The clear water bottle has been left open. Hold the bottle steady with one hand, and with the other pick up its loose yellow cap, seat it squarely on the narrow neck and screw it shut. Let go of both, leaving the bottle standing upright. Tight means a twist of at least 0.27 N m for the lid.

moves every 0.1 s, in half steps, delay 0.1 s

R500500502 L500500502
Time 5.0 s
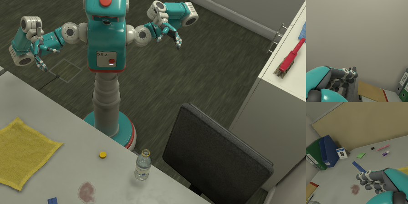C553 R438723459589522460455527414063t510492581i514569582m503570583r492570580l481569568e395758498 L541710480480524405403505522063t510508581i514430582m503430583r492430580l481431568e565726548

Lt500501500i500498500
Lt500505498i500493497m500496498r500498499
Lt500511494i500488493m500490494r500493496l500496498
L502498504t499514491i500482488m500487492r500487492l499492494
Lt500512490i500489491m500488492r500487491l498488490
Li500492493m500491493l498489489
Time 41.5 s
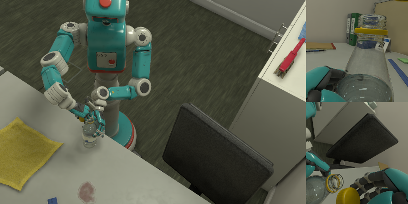C553 R471757425500600500600500503024t509513582i514547583m502547583r492542580l482543572e438738469 L474788427446547430425512566049t512507581i514447583m503448584r492449581l480429566e521788492

R522502517
R512502512500498500500
R504500508
hold
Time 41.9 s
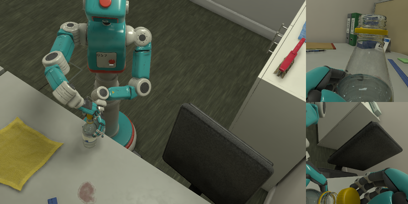C553 R475757427500600500600500508024t509513582i514547583m502547583r492542580l482543572e438738469 L474788427446547430425512566049t512507581i514447583m503448584r492449581l480429566e521788492

hold
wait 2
R498500506
R498502508
hold
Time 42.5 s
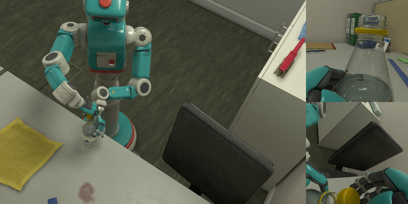C553 R474757427500600500600500508024t509513582i514547583m502547583r492542580l482543572e438738469 L474788427446547430425512566049t512507581i514447583m503448584r492449581l480429566e521788492

hold
hold
R498504508 L500502504498500496500
R492508512 L496502506496500494500
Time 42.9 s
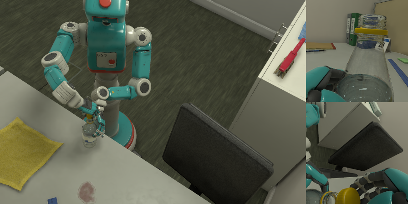C553 R474758427500600500600500508024t509513582i514547583m502547583r492542580l482543572e437739469 L474788427446547430426513566049t512507581i514447583m503448584r492449581l480429566e521788492

R488514516t502513497 L494502506496500492500
R488518518 L494502506496500492500
R492516514 L498502506
R496512508 L500502504
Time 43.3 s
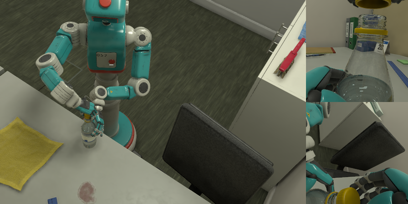C553 R472761430500600500600500507024t510513582i514547583m502547583r492542580l482543572e431742470 L472788428449548429426518565049t512507581i514447583m503448584r492449581l480429566e520789493

R500506506
hold
hold
hold
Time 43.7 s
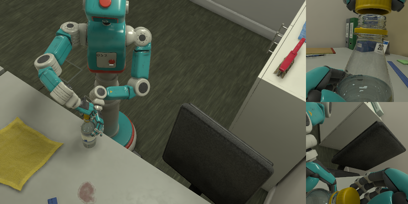C553 R471762430500600500600500507024t510513582i514547583m502547583r492542580l482543572e430743470 L472788428449548429426518565049t512507581i514447583m503448584r492449581l480429566e520789493

hold
hold
hold
R502498502
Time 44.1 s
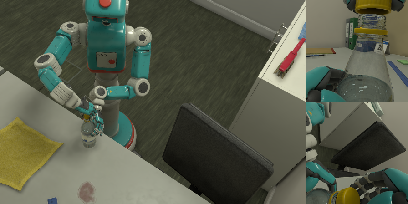C553 R471762430500600500600500507024t510513582i514547583m502547583r492542580l482543572e430743470 L472788428449548429426518565049t512507581i514447583m503448584r492449581l480429566e520789493

hold
hold
hold
R502500506
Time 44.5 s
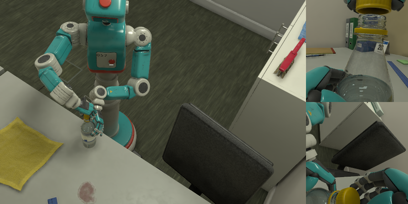C553 R471762430500600500600500508024t510513582i514547583m502547583r492542580l482543572e431742470 L472788428449548429426518565049t512507581i514447583m503448584r492449581l480429566e520789493

R502502506
R500504504
R500506504
R502508504
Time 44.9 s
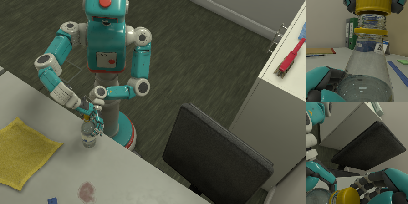C553 R471763430500600500600500508024t510513582i514547583m502547583r492542580l482543572e430743470 L472788428449548429426518565049t512507581i514447583m503448584r492449581l480429566e520789493

R502508504
R502508504
R500508504
hold
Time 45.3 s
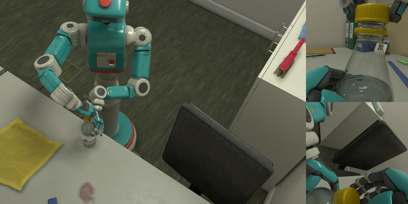C553 R471765430500600500600500508024t510513582i514547583m502547583r492542580l482543572e430744470 L472788428449548429426518565049t512507581i514447583m503448584r492449581l480429566e520789493

hold
R502500504500524500500t501515496i500490498m500495499
R500502504500554500500t502517495i500489497
R500502506500582500500m500494498
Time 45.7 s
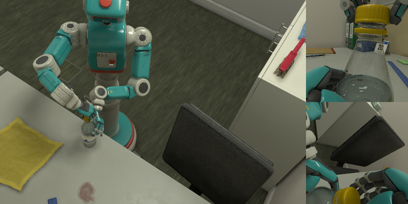C553 R471765430500600500599500490023t509514582i514547583m502547583r492542580l482543572e426745471 L472788428448548429426518565049t512507581i514447583m503448584r492449581l480429566e520789493

R500502504500602500500e453494519
R502502504500610500500
R502502504500612500500
R502502504500614498500
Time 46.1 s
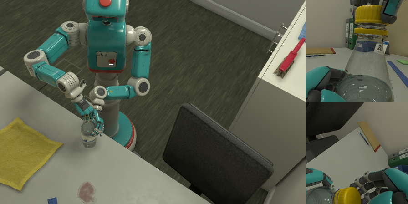C553 R471765430499600500566501424023t509514582i515548582m502547582r492542580l482543572e418743474 L472788428448547429427518565049t512507581i514447583m503448584r492449581l480429566e520788493

R502502502498616498500e526478491
R502502502498616500500
R502500502500614500500
R502500504500614500500
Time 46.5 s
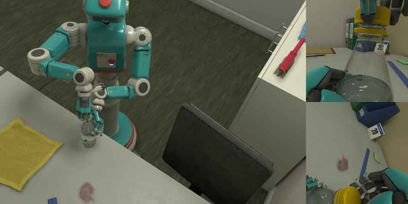C553 R472765430501600500490500401023t509514582i515548582m502547582r492542580l482543572e426738472 L472788428449548429427518565049t512507581i514447583m503448584r492449581l480429566e520789493

R502502504500614502500e578478486 L502500502
R500502504500614502500e584464494
R500502504500612502500e588464502
R500500504500594500500e578472508
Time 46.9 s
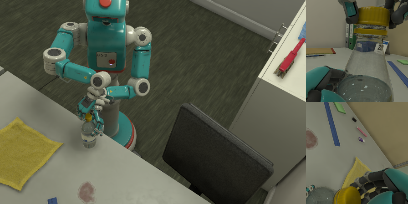C553 R472765430500600500421500439023t510514582i515548582m502547582r492542580l482543572e442732470 L472788428449548429426518565049t512507581i514447583m503448584r492449581l480429566e520788492

R500500504498572500500
R500500504498542500500
Re520500503
R498500506
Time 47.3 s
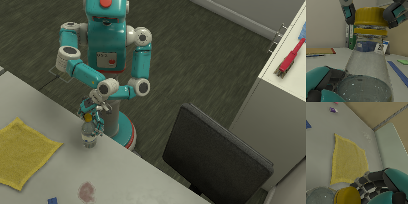C553 R472765430500600499405500469023t510514582i515548582m502547582r492542580l482543572e450730471 L472788428449548429426518565049t512507581i514447583m503448584r492449581l480429566e520789492

hold
hold
Rt501509498i499494499m501497499
Rt499500500i500499500m500499500
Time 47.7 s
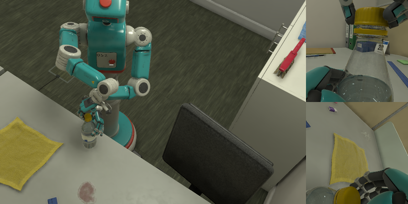C553 R472765430500600499405500468024t510514582i515548582m502547582r492542580l482543572e450730472 L472788428449548429426518565049t511507581i514447583m503448584r492449581l480429566e520789492

R500500504t500498500i500502500m500502500r500502500l500502500
Rt500496500i500504500m499504500r500505500l500505500
Rt500492500i500508500m500509500r500513500l500514500
Rt500494500m500507500l500511500
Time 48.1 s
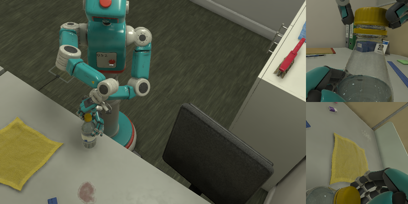C553 R472765430500600500405500468033t510509582i515552583m502552582r492547580l482549573e450730472 L472788428449548429426518565049t512507581i514447583m503448584r492449581l480429566e520789492

Ri500503500r500509500
Rl500503499
R500498504500486500500i499500500
R498500504500464500500
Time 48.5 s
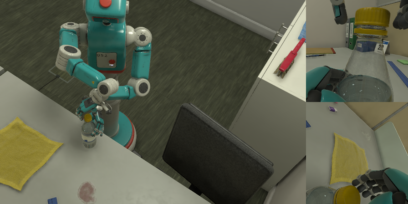C553 R472765430500600500406500465040t510505582i514556583m502556582r492556580l482557572e449730472 L472788428449548429426518565049t512507581i514447583m503448584r492449581l480429566e520789492

R498500504500434500500l500501500
R498498502500408500500
R500498502500394500500
R500498504500388500500e424500512
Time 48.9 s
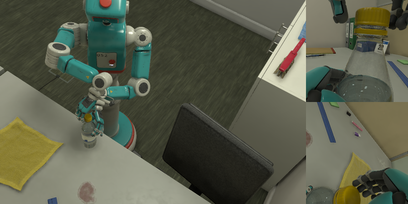C553 R472765430500600500443500418041t510505582i514556583m502556582r492556580l482558572e436728472 L472788428449548429426518565049t512507581i514447583m503448584r492449581l480429566e520789492

R500500504500388500500
R500500504500388500500
R500500502500388500500
R500498502500388502500e456528511
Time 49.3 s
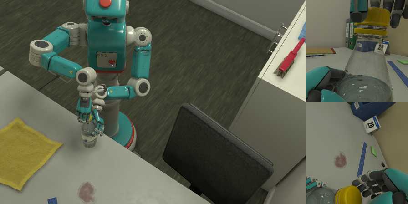C553 R472765430500600500520500402041t510505582i514556583m502556582r492556580l482558572e421731475 L472788428449548429426518565049t512507581i514447583m503448584r492449581l480429566e520789492

R500498502500388502500
R500498502500386500500
R500500502498386500500
R502500502498386500500
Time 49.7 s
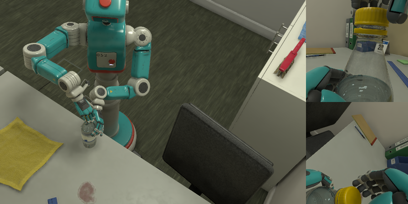C553 R471765430500600500585500447041t510505582i514556583m502556582r492556580l482558572e418738475 L472788428449548429426518565049t512507581i514447583m503448584r492449581l480429566e520788493

R504498504498396500500
R504498506500416500500
R502500506500444500500
R502500504498474500500
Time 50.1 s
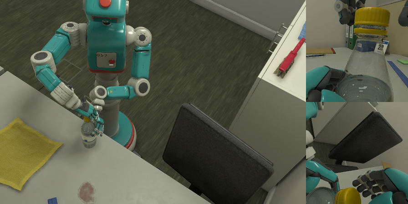C553 R472765430500600500600500504041t510505582i514556583m502556582r492556580l482558572e428741471 L472788428449548429426518565049t512507581i514447583m503448584r492449581l480429566e520788493

R500498504498492500500
hold
hold
R502500504t500507500i500494500m501494500r500494500l500493500
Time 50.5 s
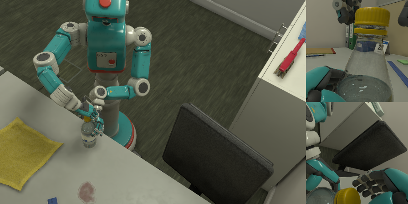C553 R471765430501600500600499508041t510505582i514556583m502556582r492556580l482558572e428741471 L472788428449548429426518565049t512507581i514447583m503448584r492449581l480429566e520789493

R504500504t500513500i500488500m501488500r500488500l500487500
Rt500512500i500488500m500488500r500488500l500488500
Rt500506500i500494500m500494500r500494500l500496500
Rt501511497i500497499m500501499r500499500
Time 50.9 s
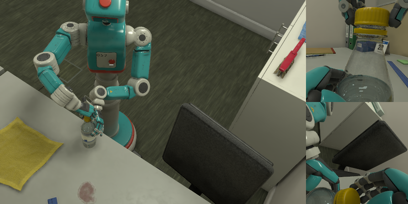C553 R472765430500600500600500508025t510512583i514547583m503547583r492544580l482545572e429741471 L472788428449548429426518565049t512507581i514447583m503448584r492449581l480429566e520788493

Rt502524492i500491497m500499498
Rt503530487i500486495m500495497
Rt503527488m500493497
Rt503528488i499480494m501488497r500497500l500497500
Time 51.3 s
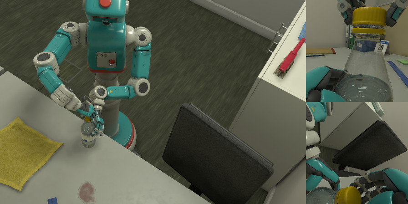C553 R472765430500600500600500508022t510517581i515549583m502549582r492545580l482547572e429741471 L472788428449548429426518565049t513507581i514447583m503448584r492449581l480429566e520788493

R502500504500504500500t503527488i498480493
R502500504500524500500l500497500e486494506 Le500498498
R502500504500548502500t503528487
R500500504500574502500
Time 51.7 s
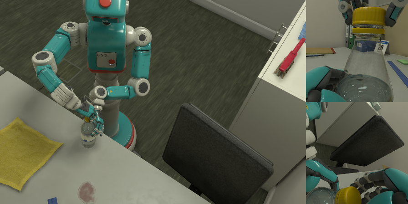C553 R472765430500600500600500491022t510516582i514548583m503548583r492542580l482543572e425740472 L472788428449548429426518565049t513507581i514447583m503448584r492449581l480429566e520788492

R500500504500594500500
R502502504500602498500
R504502504500604498500
R504500504500606500500e508462506
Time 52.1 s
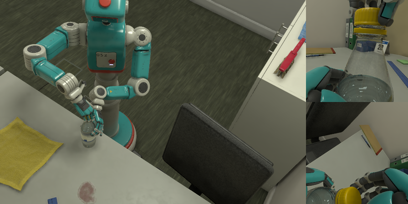C553 R472765430500600500570500429022t510516582i514548583m503548583r492542580l482543572e418735476 L472788428449548429427518565049t513507581i514447583m503448584r492449581l480429566e520788492

R502500502500606500500
R502502502500606498500
R502502502500604498500
R502500502500594500500e556480487 L502500500
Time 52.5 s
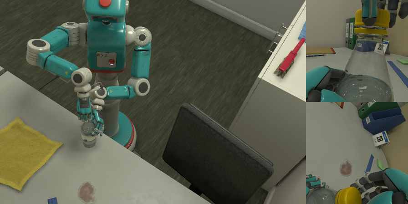C553 R472765430500600500503500400022t509516582i514548583m503548583r492542580l482543572e424729475 L472788428449548429426518565049t512507581i514447583m503448584r492449581l480429566e520788492

R500502502500582500500
R500502504500568500500
R500502504500558500500t508528487m500488496r500499500
R500502504500550498500t509528487r501495498
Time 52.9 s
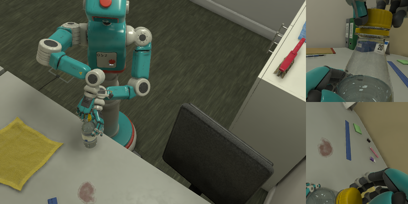C553 R472765430499600499454499411022t505516581i514547583m503549583r492543581l482543572e434727473 L472788428448548429427518565049t510507581i514447583m503448584r492448581l480429566e520788492

R500502504502546498500
R498502504502544498500t513529486i499483494
R500504504502542498500t515529486
R500504504502538500500t517530486r500496499
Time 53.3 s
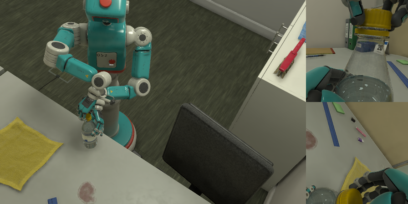C553 R472765430500600499429499430021t502516581i516545582m504549583r492542580l482543572e440728472 L472788428448548429427518566049t509507581i514447583m503447584r492448581l480429566e520788492

R500504504502534500500
R500502504502522498500t519530485i496484494m499488495
hold
hold
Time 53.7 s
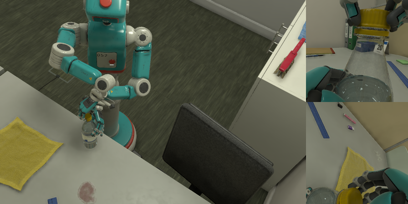C553 R472766430500600499419499442021t503516581i515546582m502548583r492541580l482543572e444728472 L472788428448548429427518566049t509507581i514448583m503447584r492448581l480429566e520788492

hold
R498502504502510498500r500499499
R498502504502518498500e518498500
R500504504502520500500
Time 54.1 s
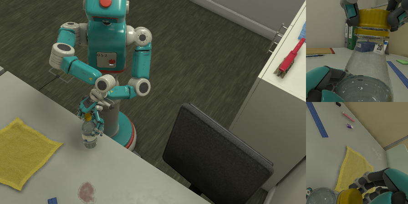C553 R472766430500600499416499446021t503516581i515545582m502549582r491542580l482543572e445728472 L472788428448548429427518566049t509507581i514448583m503448584r492448581l480429566e520788492

R500502504500520500500
hold
R500504504502508498500
hold
